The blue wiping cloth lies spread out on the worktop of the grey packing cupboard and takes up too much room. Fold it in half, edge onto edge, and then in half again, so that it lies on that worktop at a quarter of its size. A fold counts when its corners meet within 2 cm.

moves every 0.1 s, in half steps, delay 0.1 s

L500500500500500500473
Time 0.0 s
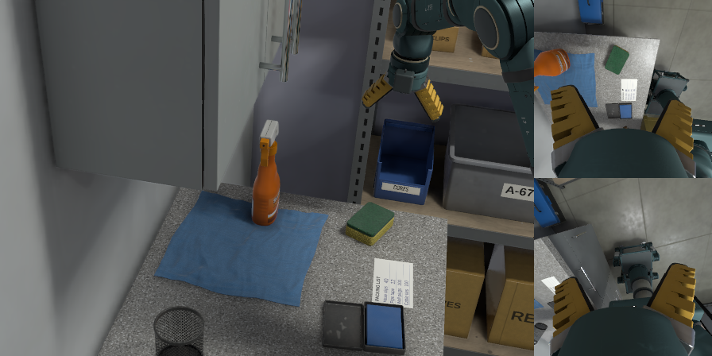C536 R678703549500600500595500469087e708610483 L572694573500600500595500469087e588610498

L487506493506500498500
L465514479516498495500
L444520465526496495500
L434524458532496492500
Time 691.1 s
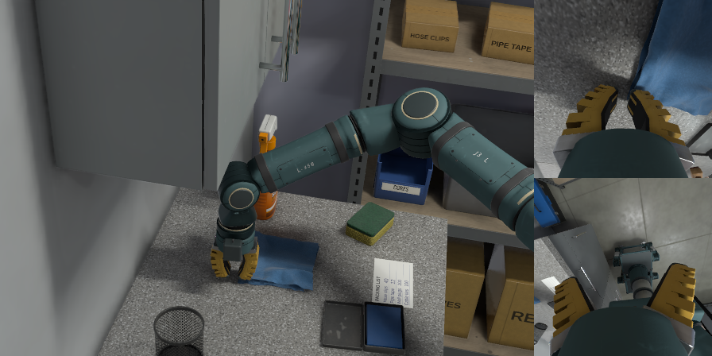C536 R678703549500600500595500469087e708610483 L497760531500600500600500491016e575679540

L497508500
L498506501
L500504500
hold
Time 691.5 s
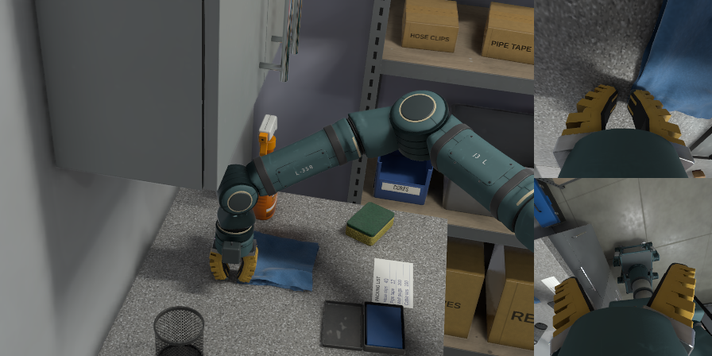C536 R678703549500600500595500469087e708610483 L496761531500600500600500491016e574681540

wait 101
L500500500
L500496500
L500492500
L500486500e504496502
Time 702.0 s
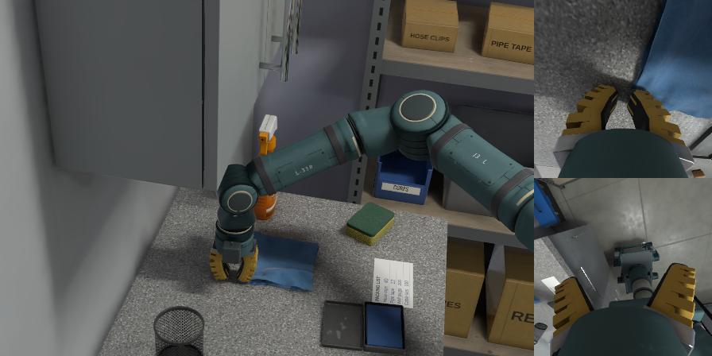C536 R678703549500600500595500469087e708610483 L496761531500600500600500491016e574680540

L500476500e504490502
L504468499500500500524e508484504
L522464503500504500500
L547466504500506500500
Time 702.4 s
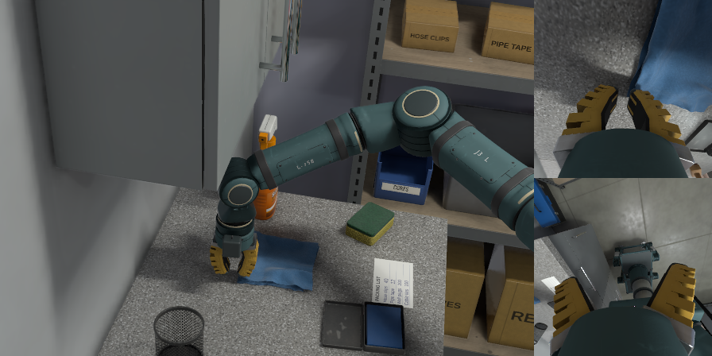C536 R678703549500600500595500469087e708610483 L496756531500600500600500491016e575678540

L558474505500506500500
L555484502500506500500
L534496501
hold
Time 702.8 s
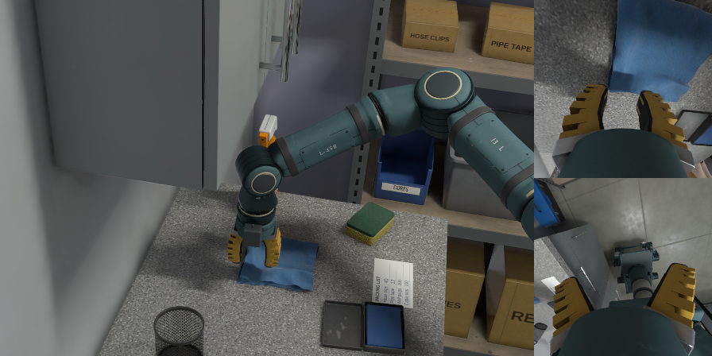C536 R678703549500600500595500469087e708610483 L507751532500600500599500487042e584670544

L500500500
Le501506502
hold
hold
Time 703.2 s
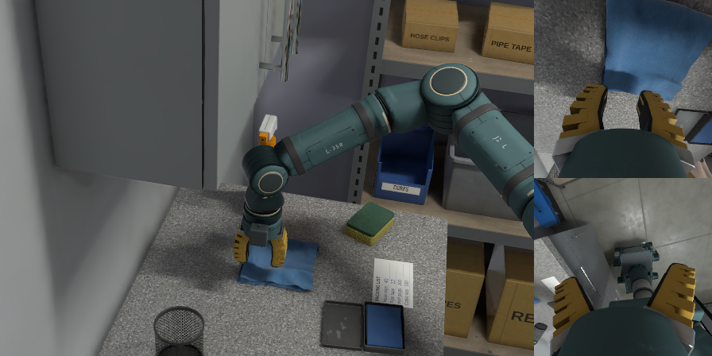C536 R678703549500600500595500469087e708610483 L508751532500600500599500486042e586670544

L515500493511492501523
L530500484522482503500
L538496477528478503500
L537496479528478503500e504458489
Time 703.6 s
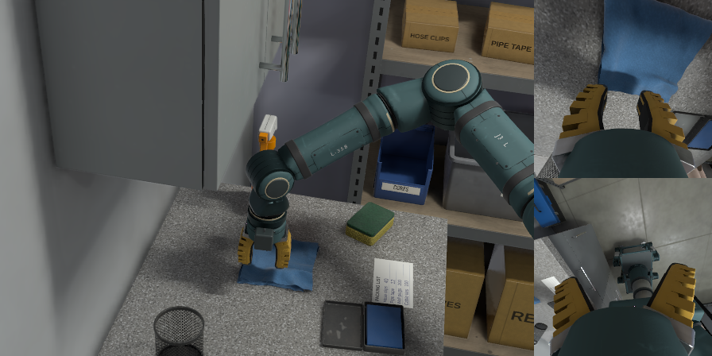C536 R678703549500600500595500469087e708610483 L511751531499600507600502492049e587666544

L536500481530478502500e501462489
L535502480531478504500e497464487
L537502479529478505500
L537504479528478503500
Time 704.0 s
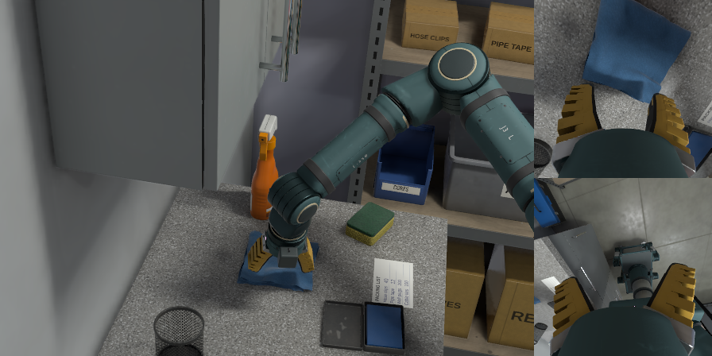C536 R678703549500600500595500469087e708610483 L519750526493596528600504509067e587658541

L536508481528478503500
L535510480530480502500
L535510480530480502500
L535512480528480503500
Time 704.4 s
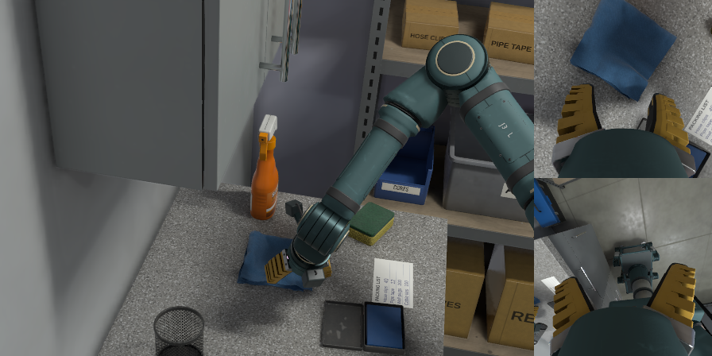C536 R678703549500600500595500469087e708610483 L527752522485588545597503525067e585653538

L535514480521484504500
L532516482514490502500
L520510489507494499500
L509504495
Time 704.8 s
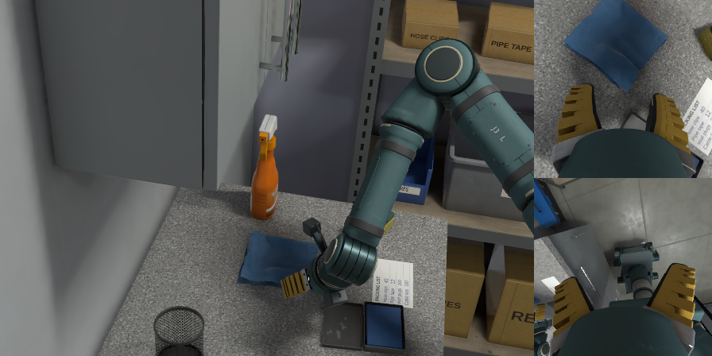C536 R678703549500600500595500469087e708610483 L534754518477579556593501536067e581655537

hold
hold
L495498504486506496463
L489494506474512493500
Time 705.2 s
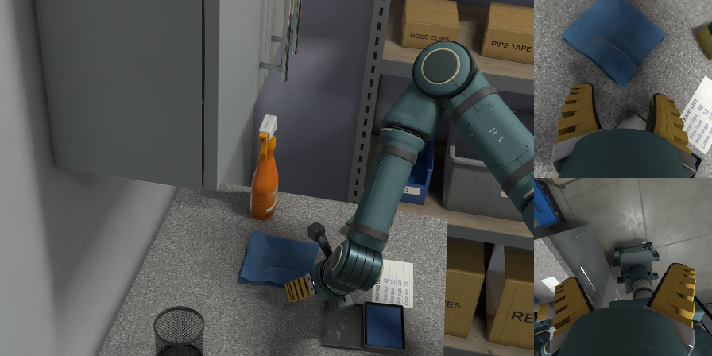C536 R678703549500600500595500469087e708610483 L535755518477579557593500538067e580655537

L486492508468516492500
L488492507468516492500
L486494508468516492500
L485496510468516492500e532506518
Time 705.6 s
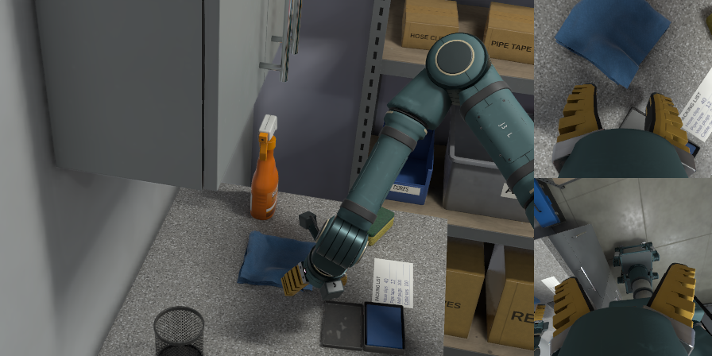C536 R678703549500600500595500469087e708610483 L532754519487590542596501528054e586652538

L487500510468514492500
L487500510468514492500
L486500508467516493500
L486502508468516492500
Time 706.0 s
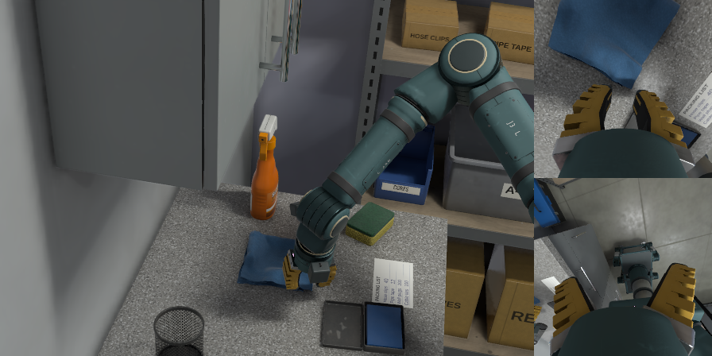C536 R678703549500600500595500469087e708610483 L530753521496598521599501517032e591654542

L489506511468516492500
L489508511471514492500
L493514508481510495500
L497522502
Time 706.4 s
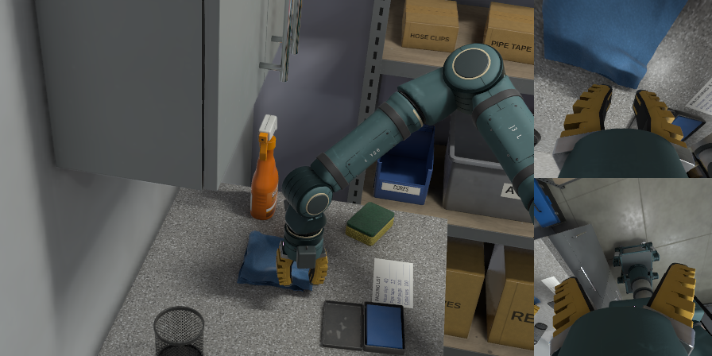C536 R678703549500600500595500469087e708610483 L527754523502600499600498506032e595661545

L502526499
L500524500e499522506
L500520500e498518504
L500516500
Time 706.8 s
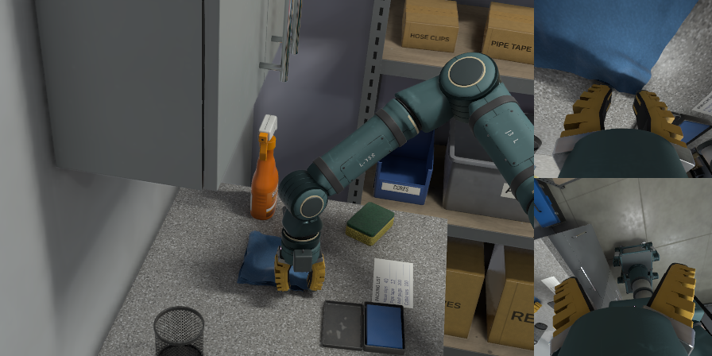C536 R678703549500600500595500469087e708610483 L527759523503600496600497504032e594666547

L500510500
L500506500500500500497
L500504500
L500504500
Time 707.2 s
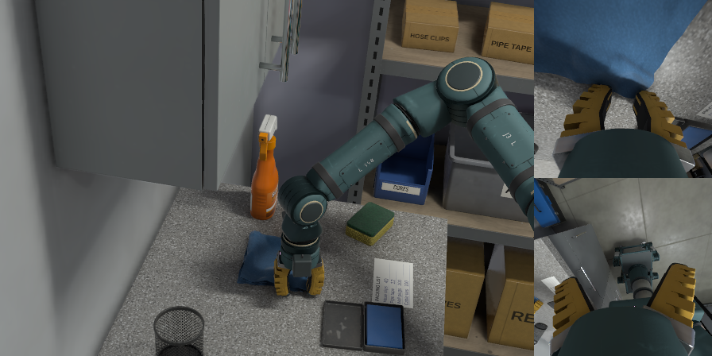C536 R678703549500600500595500469087e708610483 L527761523503600496600497504032e594668547

hold
hold
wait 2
L500504500500500500490
hold
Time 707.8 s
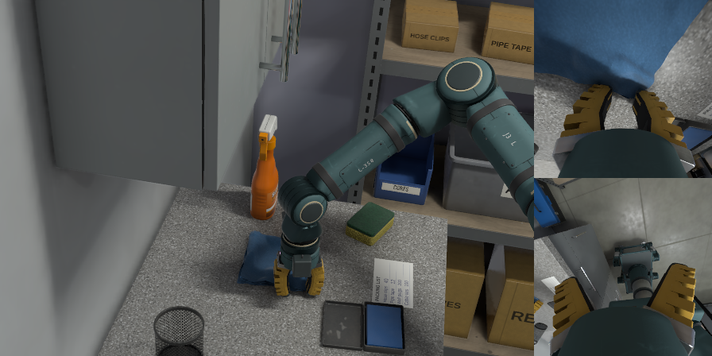C536 R678703549500600500595500469087e708610483 L527761523503600496600497504031e594668547

L506504501499500498500
L508502501499500498492
hold
L503502500
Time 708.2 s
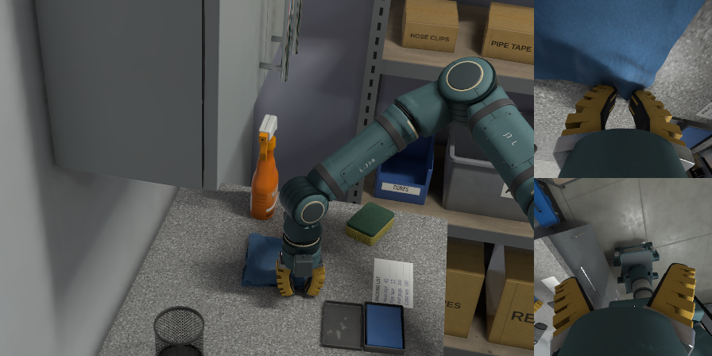C536 R678703549500600500595500469087e708610483 L527761523503600495600497504020e594668547

hold
hold
L503500500
L503496500
L500492500
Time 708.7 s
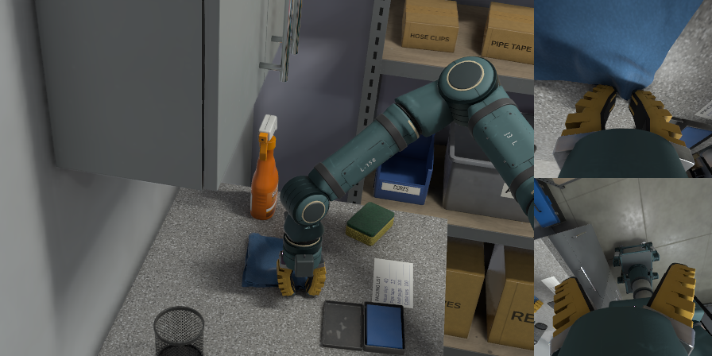C536 R678703549500600500595500469087e708610483 L528761523503600495600497504020e594667547

L500486500
L500478500
L502472499502498499540
L502476496512492503540
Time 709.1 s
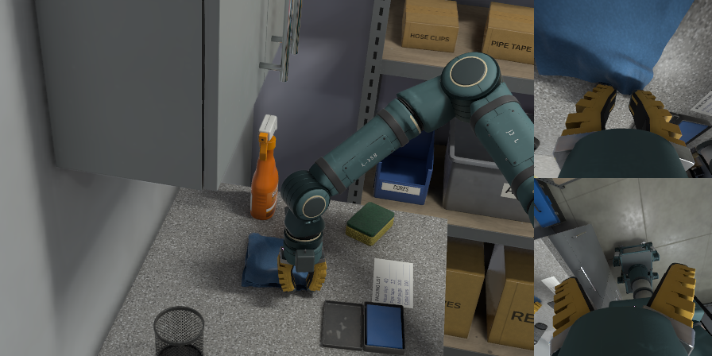C536 R678703549500600500595500469087e708610483 L528758523503600495600497504021e595665547

L502484493525488506540e488462484
L505490491532486508540
L508492491532486508540
L511492491532484508533
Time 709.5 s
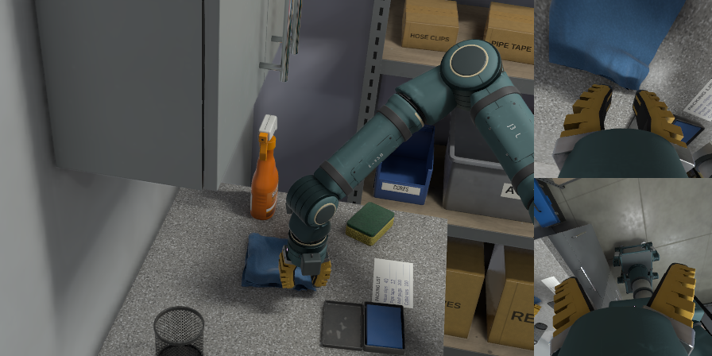C536 R678703549500600500595500469087e708610483 L529754522499599513599499513043e593658544

L511496491532484508500
L513500490532484508500
L513502490530484509500
L514504492530486509500
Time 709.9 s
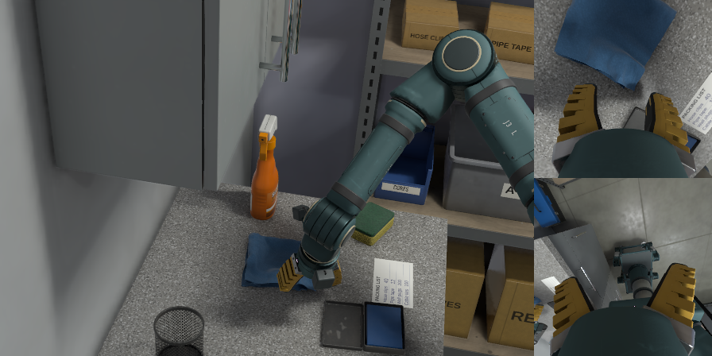C536 R678703549500600500595500469087e708610483 L531754520490593535597501524065e588651539

L513504490532486508500
L513506490532484508500
L511506491529484508500
L508504497519492505500
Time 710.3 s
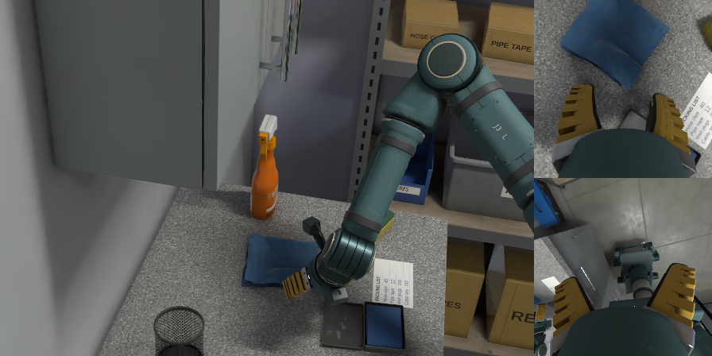C536 R678703549500600500595500469087e708610483 L534755518480582553594500535066e581651536

hold
hold
hold
L497496505488506497474
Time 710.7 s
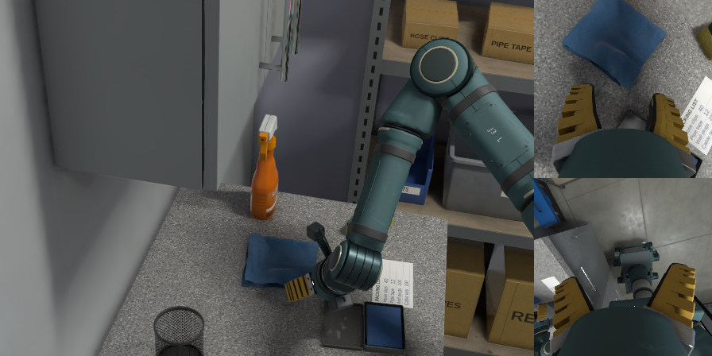C536 R678703549500600500595500469087e708610483 L535755518477579557593500537066e579653535

L493492511475512494500
L490490516469516494500
L490490516469516494500
L489492519469516494500e538492516
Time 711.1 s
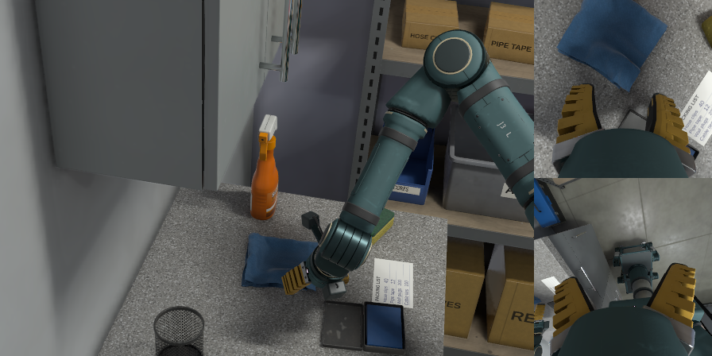C536 R678703549500600500595500469087e708610483 L533754520485588545596502529065e584650536

L491494517469514494500
L491496520469516494500
L491498520469516494500
L491498520469516494500
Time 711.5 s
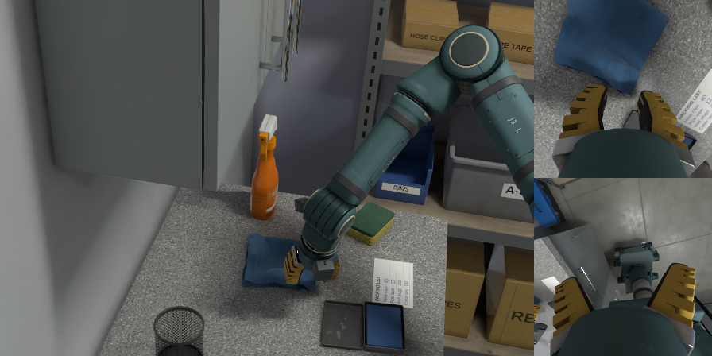C536 R678703549500600500595500469087e708610483 L531752524493596526598502518042e590649539

L492498519469514496500
L492498519469516496500
L492500519472514494500
L494500512481510495500
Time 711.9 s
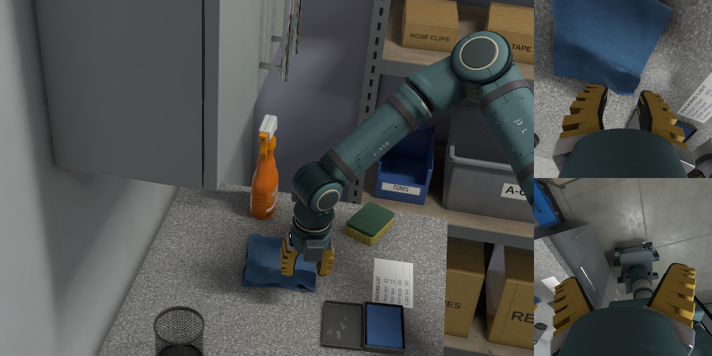C536 R678703549500600500595500469087e708610483 L529752528498600505600501506042e596654543

hold
hold
hold
L490498485496512508478
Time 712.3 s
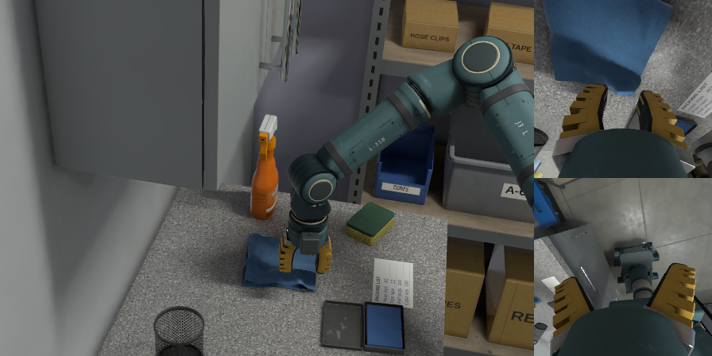C536 R678703549500600500595500469087e708610483 L529752529500600499600500503042e598657545

L480498472493526513500e504504502
L479500471494536512500e497504500
L484506482498538504500
L486510488498536501500
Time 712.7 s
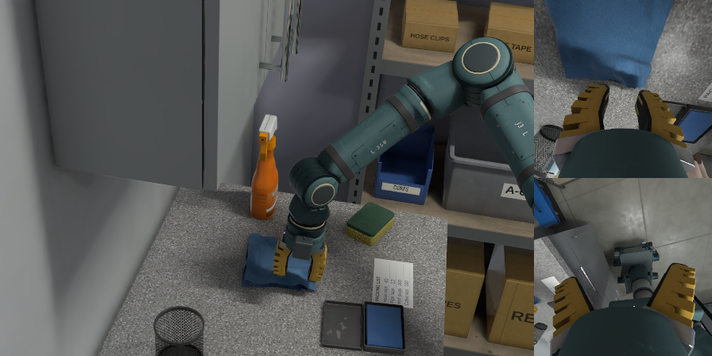C536 R678703549500600500595500469087e708610483 L526752524493600497599507484029e598657545

L487516490500536500500
L490520490500532500500
L493524495500528500500
L496524498500518500500e488516501
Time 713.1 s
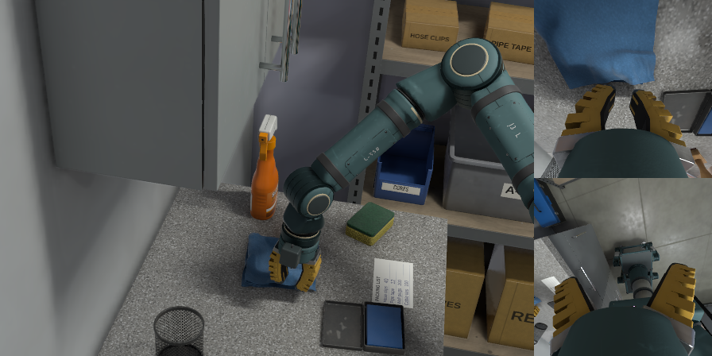C536 R678703549500600500595500469087e708610483 L523755522492600498592507461023e593657543

L498522501
L502514503
L504508505
L503504508
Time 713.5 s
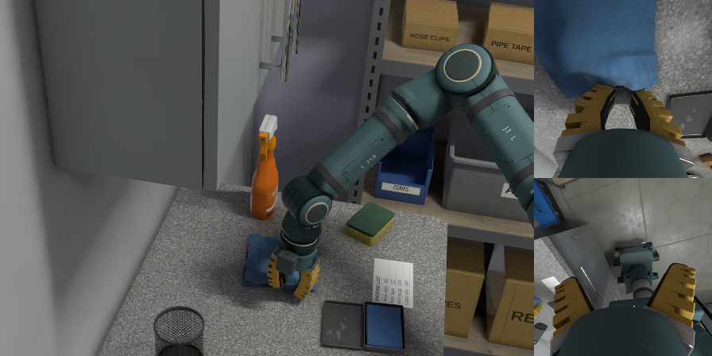C536 R678703549500600500595500469087e708610483 L523759523492600499589507456023e591660544

L502502506
L501500504
hold
hold
L501504502
